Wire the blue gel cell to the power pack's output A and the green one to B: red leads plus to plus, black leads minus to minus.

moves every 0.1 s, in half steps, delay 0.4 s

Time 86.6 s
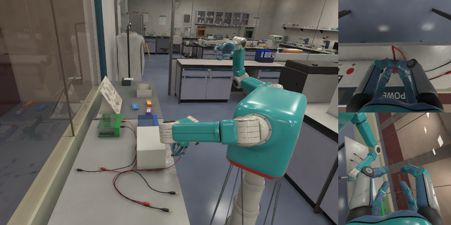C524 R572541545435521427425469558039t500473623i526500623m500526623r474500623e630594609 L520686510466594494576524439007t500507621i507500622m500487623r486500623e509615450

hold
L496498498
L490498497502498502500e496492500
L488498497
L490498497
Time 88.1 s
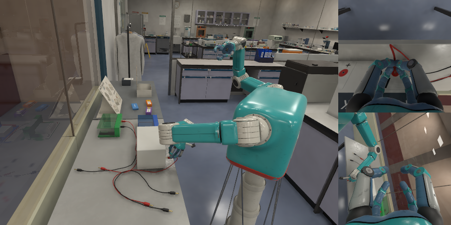C524 R573541545435521427425469558039t500473623i526500623m500526623r474500623e630594609 L515690509465594495576525440007t500507621i507500622m500487623r486500623e508616449

L488496497
L478496494
L470498494
L470498494
L472498494
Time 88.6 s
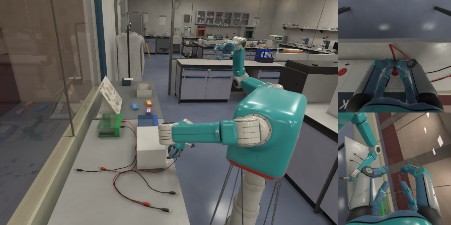C524 R573541545435521427425469558039t500473623i526500623m500526623r474500623e630594609 L514690509465594495576525440007t500507621i507500622m500487623r486500623e508615448

hold
hold
hold
L488498497
L494498498500498502500
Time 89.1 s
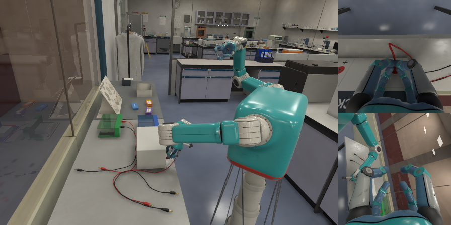C524 R573541545435520427425468558039t500473623i526500623m500526623r474500623e630594609 L511690508466594496576524440007t500507621i507500622m500487623r486500623e507615446

L500496498
L504496498500500500500
hold
hold
Lt500484488i475500479m500528479r529500479
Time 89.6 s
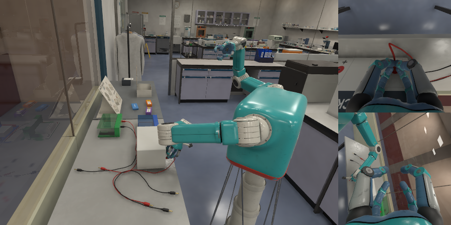C524 R573541545435521427425469558039t500473623i526500623m500526623r474500623e630594609 L511690508466594495576525440007t500507621i507500622m500487623r486500623e507615447

L502496500t500492493i484500487m500520486r520500486
Lt500507500i503500497m500502496r503500496
L504496500t500516502i518500501m500489500r489500500
L508492501t500519503i520500502m500486501r487500501
L510486499t500517503i518500503m500486502r486500502
L510480499t500507501i509500501m500493501r493500501
L510472501i503500500
L508452501
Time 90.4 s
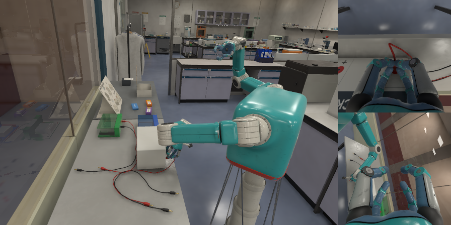C524 R572541545435521427425469558039t500473623i526500623m500526623r474500623e630594609 L511690509466594495576525440013t500512620i510500620m500485621r485500621e507615447

L504430496500498502500r501500500
L498410494e486444495
L489398489500496498500
L469392483498490496500
L450394476496484496500
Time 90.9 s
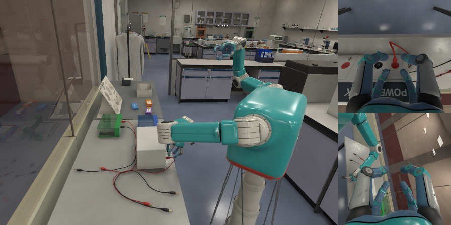C524 R572541545435521427425469558039t500473623i526500623m500526623r474500623e630594609 L513683509466594496576525440041t500527623i527500623m500473623r473500623e506612447

L436402467496478494500
L427412458497474492500
L422422446497472490500
L423432432497468490500
L428444418499462488500
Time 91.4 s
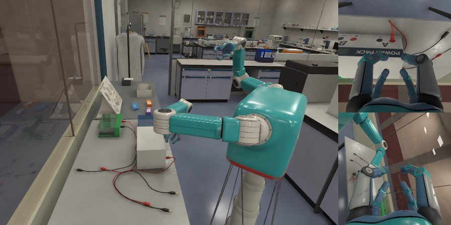C524 R573541545435521427425469558039t500473623i526500623m500526623r474500623e630594609 L507656505468594492581523446040t500527623i527500623m500473623r474500623e502596441

L437458407499460486500e498474426
L452472394499456486500
L469480387501452486500
L492494381501452484500
L512506381503454484500
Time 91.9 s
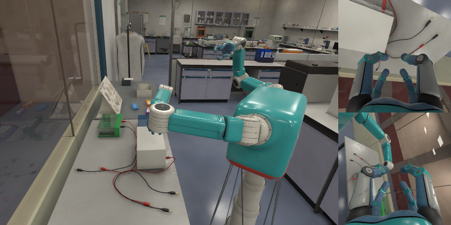C524 R572541545435521427425469558039t500473623i526500623m500526623r474500623e630594609 L487636489482597483595513471040t500527623i527500623m500473623r474500623e499586425

L533520386505456484500
L547532391505460486500
L556544402505464488500
L561556413505466488500
L562570427505470490500
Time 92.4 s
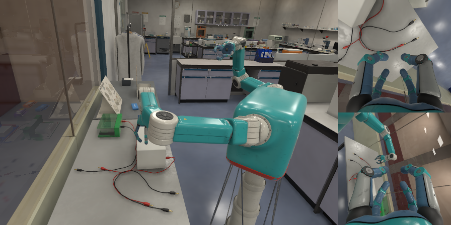C524 R572541545435521427425469558039t500473623i526500623m500526623r474500623e630594609 L481634458504598482599499515040t500527623i527500623m500473623r474500623e502583399

L557584438505474492500
L544598453504482494500
L529604466504490496500
L514602479e494530502
L503594488500498500500
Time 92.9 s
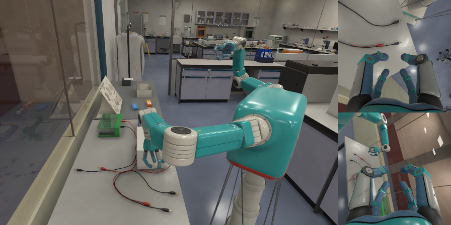C524 R573541544435521427425469558039t500473623i526500623m500526623r474500623e630594609 L496648433519598491588487546040t500527623i527500623m500473623r474500623e516582373

L498574496
L500552496
L500526498
hold
hold
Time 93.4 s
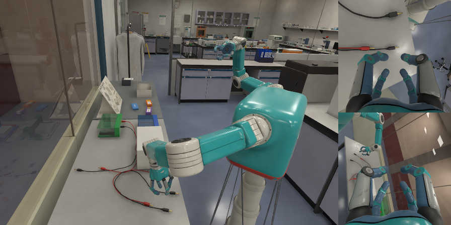C524 R573541544435521427425469558039t500473623i526500623m500526623r474500623e630594609 L503675424523597495583483554040t500527623i527500623m500473623r474500623e517588369

hold
hold
L504514500502500504500
L506532502503500510500
L506552502503500510500
L506562502503498510500
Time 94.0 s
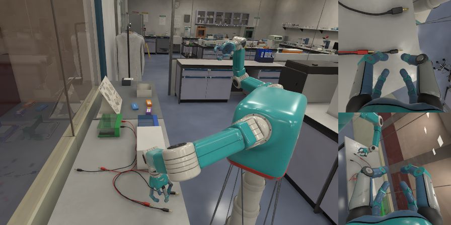C524 R573541545435521427425469558039t500473623i526500623m500526623r474500623e630594609 L503683424523597495583484554040t500527623i527500623m500473623r474500623e516593371

L504556500501498508500
L504542500
L502528500500500502500
L500516500
L500506500
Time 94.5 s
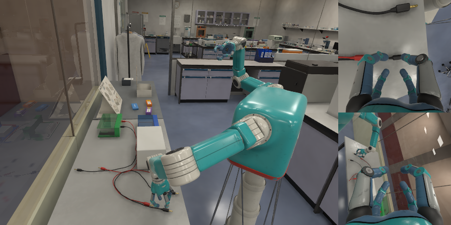C524 R573541545435521427425469558039t500473623i526500623m500526623r474500623e630594609 L504694424516599497583489554040t500527623i527500623m500473623r474500623e516598371

Li500500501
hold
hold
L502502494498496494500t500495500i496500501m500503501r504500500
L505500492497492488500
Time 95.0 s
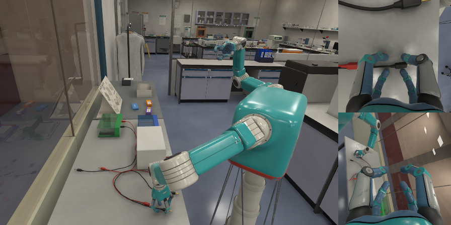C524 R573541545435521427425469558039t500473623i526500623m500526623r474500623e630594609 L504701425513599497583491554039t500527623i527500622m500474622r474500623e515603373

L505500490497492486500t500495500i496500500m500504500r505500500
L505500492499494488500t500495500i495500500m500504500r505500500
L504502494499496492500t500495500i496500500m500504500r505500500
Lt500495500i496500501m500503501r505500500
L502504498t500495500i496500501m500503501r505500500
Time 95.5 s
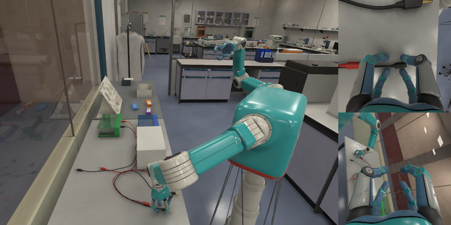C524 R573541545435521427425469558039t500473623i526500623m500526623r474500623e630594609 L504701424517599497581488557034t500524623i523500623m500477623r476500623e515603373

Lt500495500i496500501m500503501r505500500
Lt500495500i496500501m500503501r503500500
Lt500501500i496500501m500503501r500500499
Lt500501499i496500500m500504500
Lm500502500r500500499
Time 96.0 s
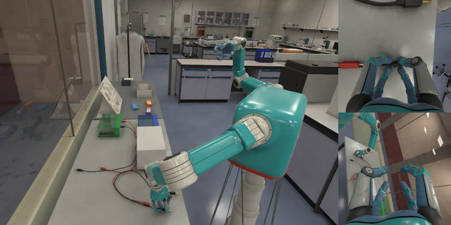C524 R573541545435521427425469558039t500473623i526500623m500526623r474500623e630594609 L504701424522597497579484559020t500517623i517500623m500483622r482500623e515604373

Lt500488495i489500494m500511495r515500494
L504502496t500479490i477500484m500522485r527500485
L504492496t500474484i469500475m500530476r534500476
L504480494t500476484
L499470486t500479486i474500480m500525482r529500480
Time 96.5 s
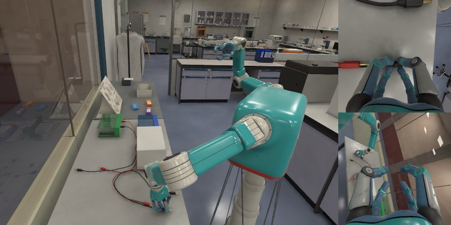C524 R573541545435521427425469558039t500473623i526500623m500526623r474500623e630594609 L504701424522597497579484559016t500516623i511500623m500487623r482500623e515604373

L498466474t500483490i480500486m500519488r524500485
L498464470
L496466470
L497478482
hold
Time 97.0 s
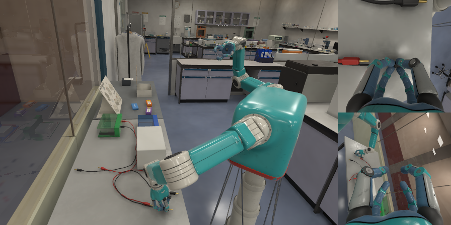C524 R572541545435521427425469558039t500473623i526500623m500526623r474500623e630594609 L504699423523597497579484559008t500512623i509500621m500491621r485500622e515601372

hold
hold
L500474498
L496450498500506500500
L486430499500524500500
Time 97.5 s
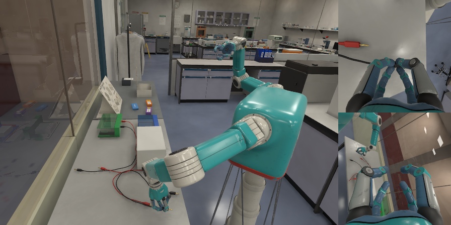C524 R573541545435521427425469558039t500473623i526500623m500526623r474500623e630594609 L503692417523597497579484559009t500513623i509500622m500491621r485500623e518595368

L474418498500542500500
L464418499500556500500
L458424501500562500500
L454432502500564500500e491480513
L454438504500562500500
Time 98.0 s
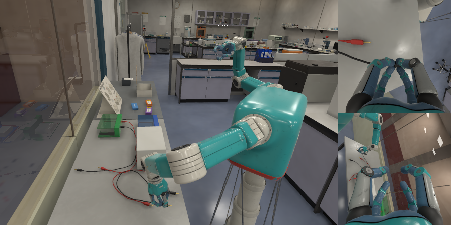C524 R573541544435521427425469558039t500473623i526500623m500526623r474500623e630594609 L502683416522597495583484553009t500513623i509500622m500491621r485500623e519590367

L453440508500564500500
L453444510500564500500
L455446512500564502500
L459448515500564502500
L461450517500564500500
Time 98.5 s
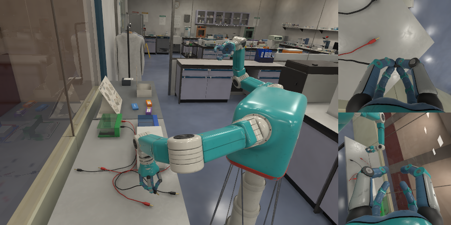C524 R573541545435521427425469558039t500473623i526500623m500526623r474500623e630594609 L490663417516597484599484500009t500513623i509500622m500491621r485500623e518584369

L462452521500564500500
L468456523500564500500
L474460524500562500500
L482466523500558502500
L490474519500552502500
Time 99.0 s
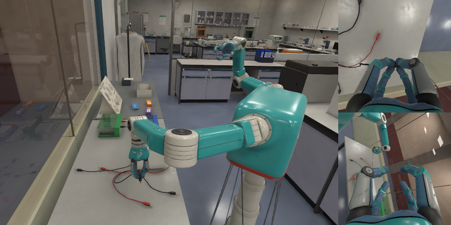C524 R573541545435521427425469558039t500473623i526500623m500526623r474500623e630594609 L478649420504597478581484444009t500513623i509500622m500491621r485500623e515583373

L499482516500540502500
L503488510500528500500
L504494504500516500500
hold
hold
